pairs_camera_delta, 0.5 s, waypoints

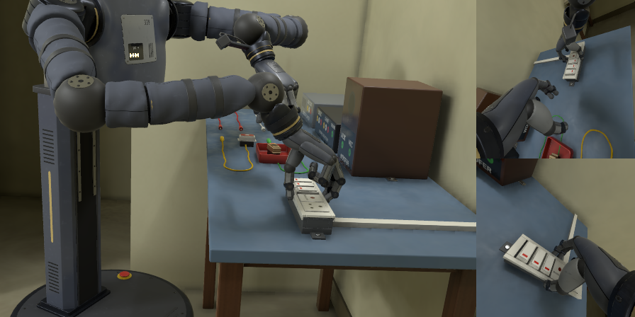R 140 68 1022, -5 96 27, 100 3 7, 53, tips 15 9 124, 24 77 125, 6 77 125, -10 43 56, -22 42 51. L 78 -85 1202, -6 96 28, -71 -24 66, 62, tips 15 -8 124, 23 -85 125, 7 -85 126, -10 -40 66, -22 -39 60. Base. Camera 391, 6 -96 -29

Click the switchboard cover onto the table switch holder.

R: position x=-1 y=+18 z=+6 rotation rx=+0.0 ry=+0.0 rz=+0.1 grip=-15 thumb thumb_x=+4 thumb_y=+48 thumb_z=-13 index index_x=-2 index_y=-24 index_z=-5 middle middle_x=-1 middle_y=-23 middle_z=-7 ring ring_x=+0 ring_y=-1 ring_z=+1 little little_x=+0 little_y=+0 little_z=+0 | L: position x=+0 y=+0 z=+0 grip=+1 thumb thumb_x=+0 thumb_y=+1 thumb_z=+0 index index_x=+0 index_y=+0 index_z=+0 middle middle_x=+0 middle_y=+0 middle_z=+0 ring ring_x=+0 ring_y=+0 ring_z=+0 little little_x=+0 little_y=+0 little_z=+0 | base forward=+0 left=+0 turn_left=+0.0
